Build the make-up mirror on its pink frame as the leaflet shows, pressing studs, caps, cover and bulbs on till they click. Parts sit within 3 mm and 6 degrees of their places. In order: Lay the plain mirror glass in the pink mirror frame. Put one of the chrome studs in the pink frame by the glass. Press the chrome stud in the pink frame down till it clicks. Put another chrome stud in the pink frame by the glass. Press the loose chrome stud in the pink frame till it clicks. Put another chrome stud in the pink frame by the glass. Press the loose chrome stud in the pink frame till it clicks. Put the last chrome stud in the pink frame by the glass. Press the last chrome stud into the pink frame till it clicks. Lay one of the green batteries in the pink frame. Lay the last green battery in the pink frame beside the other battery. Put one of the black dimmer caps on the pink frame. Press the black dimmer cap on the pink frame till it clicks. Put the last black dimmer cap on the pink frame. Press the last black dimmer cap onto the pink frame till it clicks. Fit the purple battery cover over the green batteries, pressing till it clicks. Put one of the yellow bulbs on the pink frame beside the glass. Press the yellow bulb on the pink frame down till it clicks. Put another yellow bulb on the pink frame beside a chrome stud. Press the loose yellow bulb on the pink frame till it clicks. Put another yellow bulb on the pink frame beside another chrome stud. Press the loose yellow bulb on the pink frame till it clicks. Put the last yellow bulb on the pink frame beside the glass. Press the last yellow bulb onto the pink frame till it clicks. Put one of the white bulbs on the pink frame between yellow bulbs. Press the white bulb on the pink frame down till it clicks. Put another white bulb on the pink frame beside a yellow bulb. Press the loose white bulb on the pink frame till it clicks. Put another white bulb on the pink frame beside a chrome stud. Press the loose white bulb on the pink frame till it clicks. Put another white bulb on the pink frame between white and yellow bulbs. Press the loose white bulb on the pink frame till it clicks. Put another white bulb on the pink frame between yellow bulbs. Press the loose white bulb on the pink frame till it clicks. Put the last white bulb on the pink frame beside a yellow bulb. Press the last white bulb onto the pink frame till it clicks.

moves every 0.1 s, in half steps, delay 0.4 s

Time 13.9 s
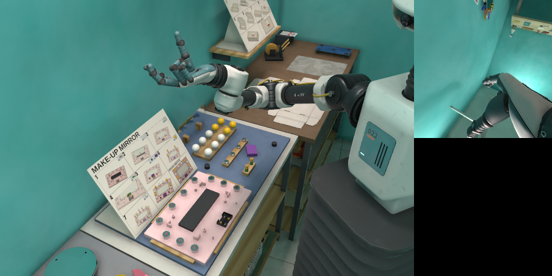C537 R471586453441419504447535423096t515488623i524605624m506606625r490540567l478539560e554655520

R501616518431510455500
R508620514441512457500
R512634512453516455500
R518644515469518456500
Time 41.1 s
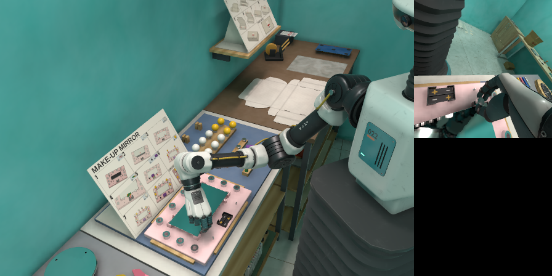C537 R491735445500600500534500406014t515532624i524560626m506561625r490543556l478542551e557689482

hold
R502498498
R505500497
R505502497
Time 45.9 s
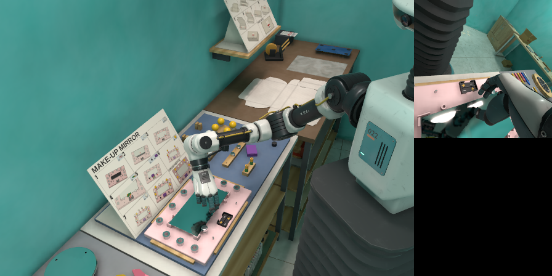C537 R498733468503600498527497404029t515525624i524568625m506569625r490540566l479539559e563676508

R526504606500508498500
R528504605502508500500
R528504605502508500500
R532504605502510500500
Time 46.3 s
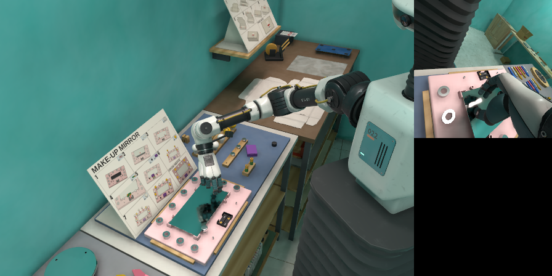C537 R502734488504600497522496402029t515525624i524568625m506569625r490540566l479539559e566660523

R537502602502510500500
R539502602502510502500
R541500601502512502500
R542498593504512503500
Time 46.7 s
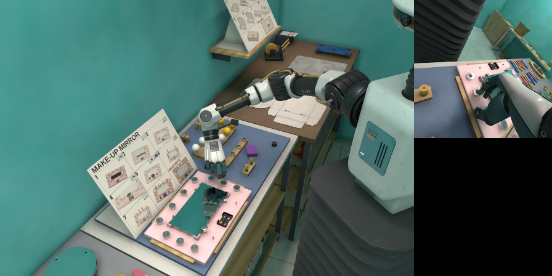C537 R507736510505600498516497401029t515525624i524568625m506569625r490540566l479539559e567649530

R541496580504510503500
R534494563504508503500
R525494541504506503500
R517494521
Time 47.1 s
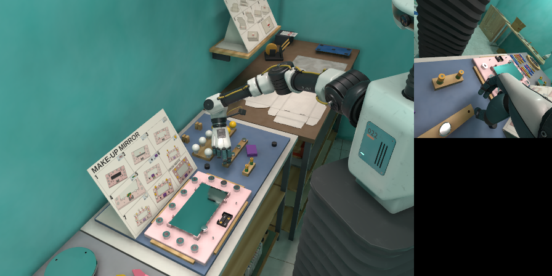C537 R515737535503600498507497400029t515525624i524568625m506569625r490540566l479539559e567644531

R509494506502502500500
R503494496
hold
hold
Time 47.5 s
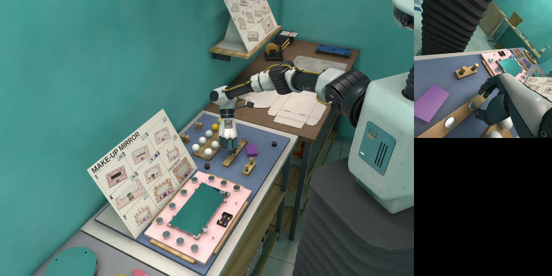C537 R522737550500600499501499400029t515525624i524568625m506569625r490540566l479539559e567644532

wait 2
R501494492
R502492490
hold
R503492494
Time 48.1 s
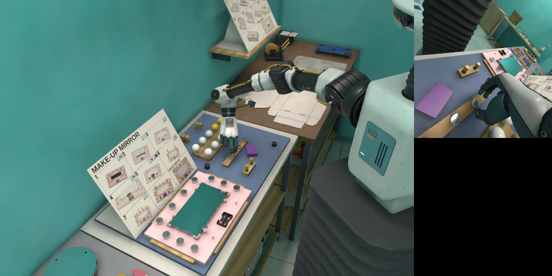C537 R522737551500600500500500400029t515525624i524568625m506569625r490540566l479539559e567644532

hold
hold
R501496494
R503506494
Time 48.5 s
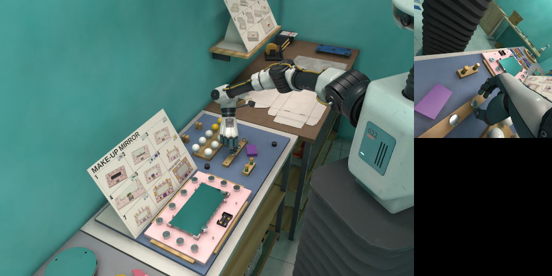C537 R522737551500600500500500400029t515525624i524568625m506569625r490540566l479539559e567643532

R503518496500498500500
R503526496
R503526494
R503518494
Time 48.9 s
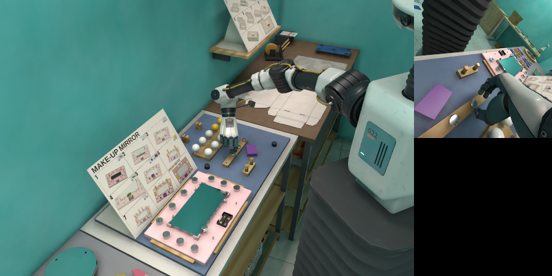C537 R522737551500600500500500400029t515525624i524568625m506569625r490540566l479539559e567643532

R503510492
R503502492
R503498494t500505500i500497500m500496500
R503496494500502500500
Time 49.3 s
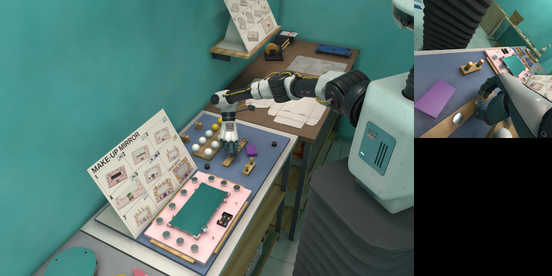C537 R523743551500600500501500400029t515525624i524568625m506569625r490540566l479539559e566651528

Ri500497500m500496500
Rt500505500i500497500m500496500
Rt500505500i500497500m500496500
Rt500505500i500496500m500496500
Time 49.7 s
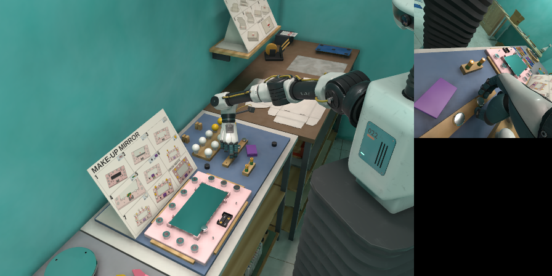C537 R522744551500600500501500400026t515526624i524567625m506567625r490540566l479539559e565654527

Rt500506499i500496500m500495500
Rt500507499i500496500
Rt500506500i500496501m500501500
R501486492t501505499i500499500m500498499r500500499
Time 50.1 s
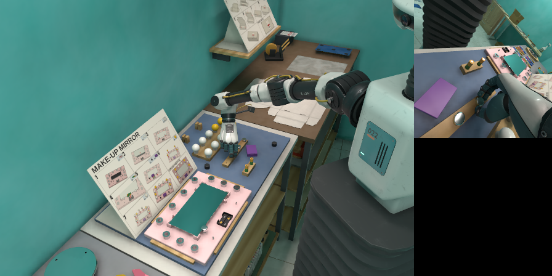C537 R522744551500600500500500400019t515528625i524563625m506562625r490540566l479539559e565654527

R498466489500502500500t501510497i499497499m500496498r500500497l500500498
R480454474500504500500t501511496i499496497m500493497
R455458445498506498500t501509497i499496498m500495498r500500497l501500497
R435468421496508497500t501509498i499494498m500494498r500500497
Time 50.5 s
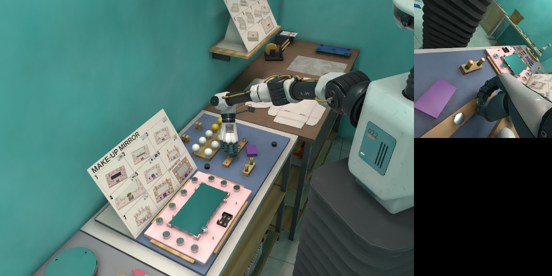C537 R522744551500600500500500400015t515531625i524561626m506561626r490540566l479539559e565654527

R426474412496508497500r500500497l501501498
R427478410498510498500t501510497r500500497l500500498
R429482408498510500500
R433482409500510500500t501512497r500500497l500500498
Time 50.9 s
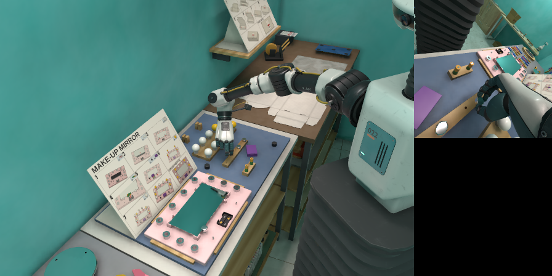C537 R518738546501600499498500400013t515532624i524561625m506560625r490540563l479539557e567645531

R436482405500510500500t501513497m500494498l500501498
R438482404500510502500i499494498r500501498l500501498
R440486402500510502500t501513496r499501498l500501498
R443490400500510502500m500493497
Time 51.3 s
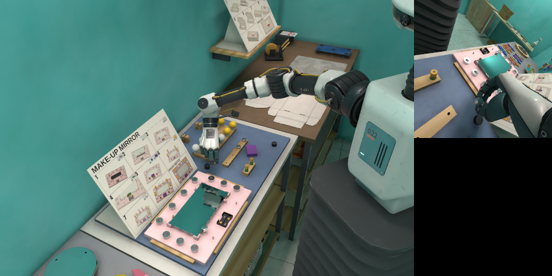C537 R501734526503600498490498400013t515532624i524561625m506559625r491540560l479540554e564647529

R443494400500512502500r499501499
R445496399502512502500i498493498r500502499l500501499
R445498399502510502500
R447502399502510502500
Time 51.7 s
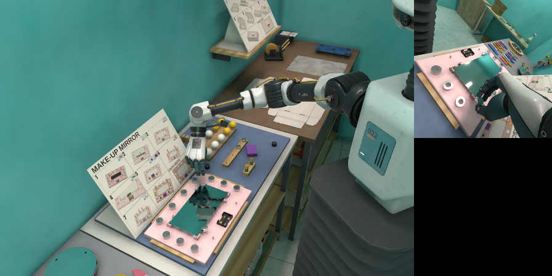C537 R487731506503600497483498401013t515533625i524561625m506560626r490541557l479541552e562655524

R449504398502512502500
R454508403502512502500
R459510411504510503500
R469510432504508501500
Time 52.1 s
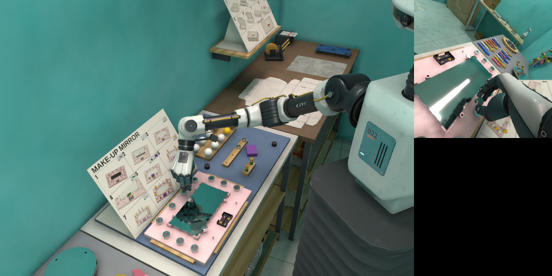C537 R477731488502600498476498403013t515532625i524561625m507559626r490542556l478542551e557668512

R480506450502506500500
R491504472
R498502487500502502500
R500500498
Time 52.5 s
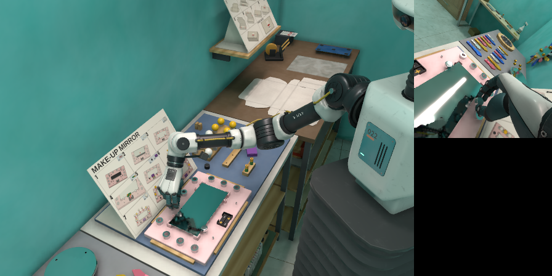C537 R465734466501600499468500405013t515532625i524561625m507559626r490543556l478542551e550678494

hold
hold
hold
hold
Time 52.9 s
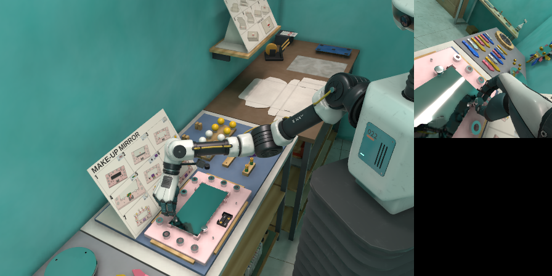C537 R463735461501600500466500406013t515532625i524561625m507559626r490543556l478542551e547680487

hold
R504498503
hold
R504498503
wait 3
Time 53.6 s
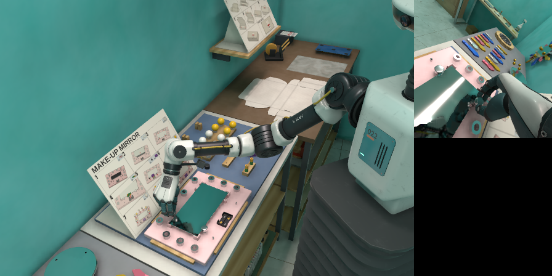C537 R463735461500600500466500406013t515532625i524561625m507559626r490543556l478542551e547681487

R502498498
R500500498
R500502498
R500502498
R502504498
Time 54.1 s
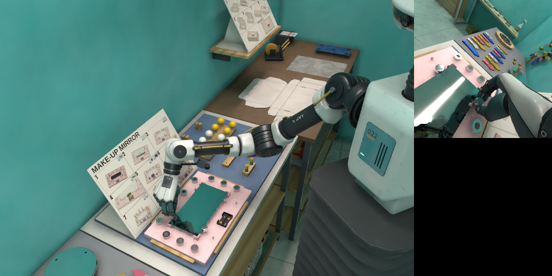C537 R463736462500600500466500406013t515532625i524561625m507559626r490543556l478542551e548680487

R502504498
R502504498
R502504498
R502502498
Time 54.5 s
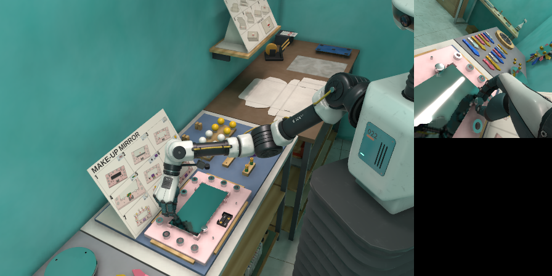C537 R463737462500600500466500406013t515532625i524561625m507559626r490543556l478542551e547680486

hold
hold
Rt500512496i499494498
R502496498500498500500t500505499i500497500m500497499
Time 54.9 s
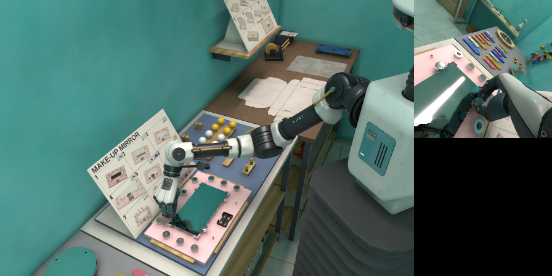C537 R463738462500600500466500406013t515532625i524561625m507559626r490543556l478542551e547681486

Rt500499500i500501500m500501500
R502494498500502500500t500497500i500503500m500503500
R502486498t500496500i500505500m500505500
R502480498t500495500i500506500m500508500r500498502l500499501
R499482492t500497500i500503500m500505500r500498506l501498505
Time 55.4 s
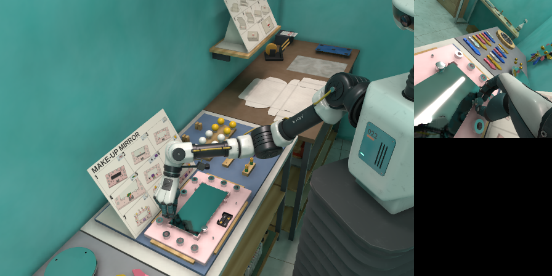C537 R463739462500600500467500406014t515532625i524561626m507559626r490543556l478542551e547681486

R497490483r500500505l500498504
R492494474r500499503l501498504
R491498472r500500502l500499504
R493498481r500500502l501499504
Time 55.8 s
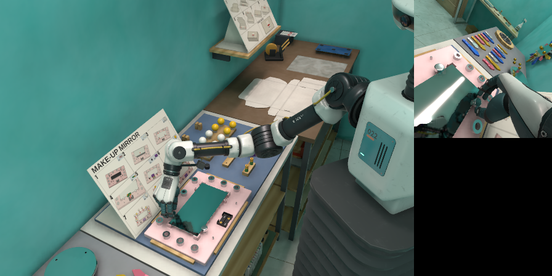C537 R463736461500600500465500406024t515527625i524566626m507566626r490542557l478541551e547681486

R500502490t500501500r500500502l500500503
R502508498r500500502
R504514501r500500502
R506522501r500500502
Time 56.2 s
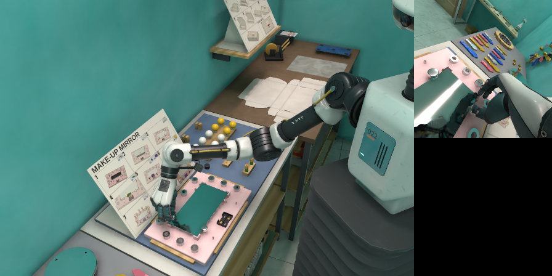C537 R461736457501600499465500406026t515526625i524567626m507567626r490541562l478539557e545681483

R508530499t499500500
hold
R507528497
hold
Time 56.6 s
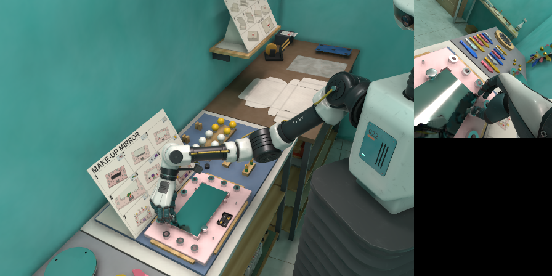C537 R460737456500600500465500406025t516527624i524567626m507567626r490541564l478539559e545681481

hold
R507512497
R507496497t499496501i500502500m500502500
R505476497t500495501
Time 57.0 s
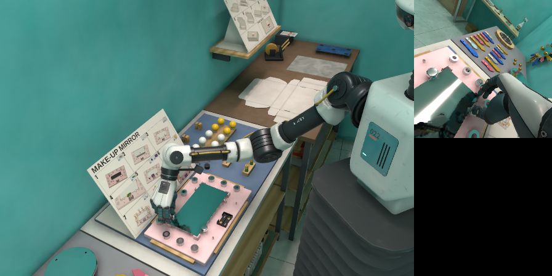C537 R461737457500600501465501406024t515528624i524567626m507567626r490541565l478539559e545681481

R504456499
R504452499t500499500
R504466499
R505482497
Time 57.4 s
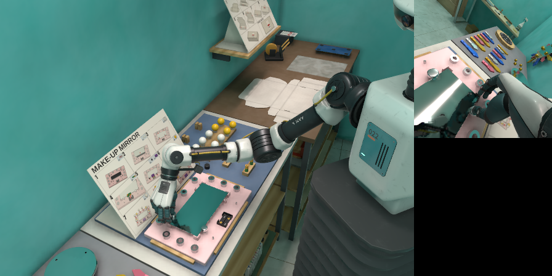C537 R461737456501600500466501406026t514526624i524567626m507568626r490541565l478539559e545681481

R502490498
hold
hold
hold
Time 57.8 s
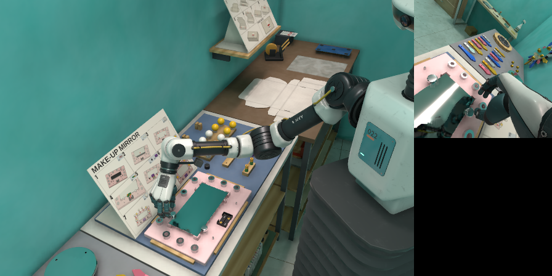C537 R461729456500600500465500406030t515524625i524569626m507569626r490541565l478539559e546680484

B498502496
B491510485
B482520471
B475530458
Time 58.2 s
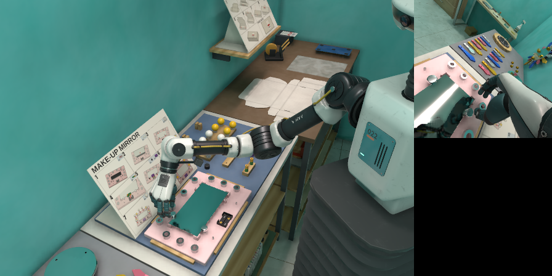C537 R461729456501600500465500406030t515524625i524569626m507569626r490541565l478539559e546680485

B470536449
B469537446
B471535449
B476529457
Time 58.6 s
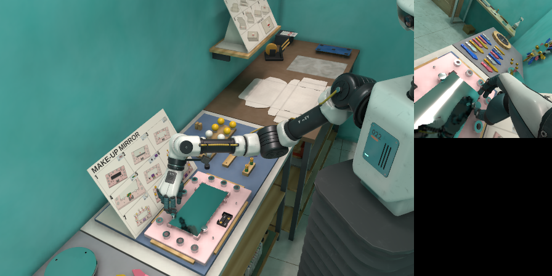C537 R470730462501600499460500408030t514524625i524569626m507569626r490541565l478539559e554681485

B483520471
B492509486
hold
hold
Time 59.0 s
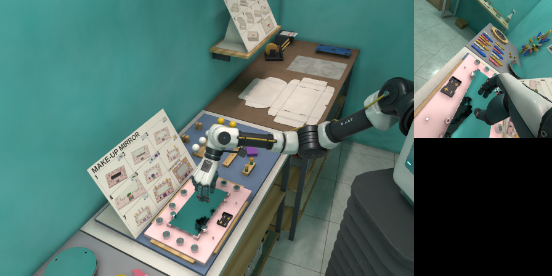C537 R499728473500600500446500416030t514524625i524569626m507569626r490541565l478539559e583681483

hold
hold
hold
hold
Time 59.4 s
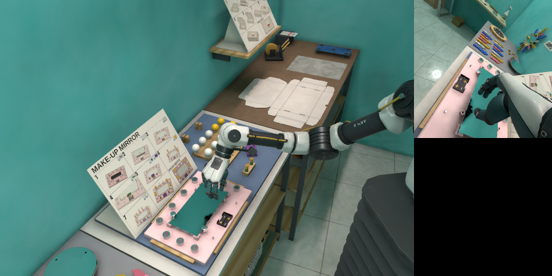C537 R504729476500600499443500418030t514524625i524569626m507569626r490541565l478539559e592680481

hold
hold
R505500519500508500500
R513500541500516500500
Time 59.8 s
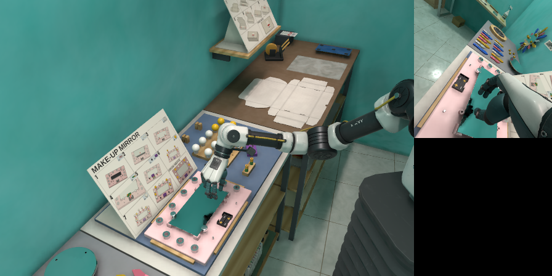C537 R504729476500600500443500418030t514524625i524569626m507569626r490541565l478539559e593680482

R521502567500524500500
R524504583500528498500
R526506596500532498500
R527508600500536500500
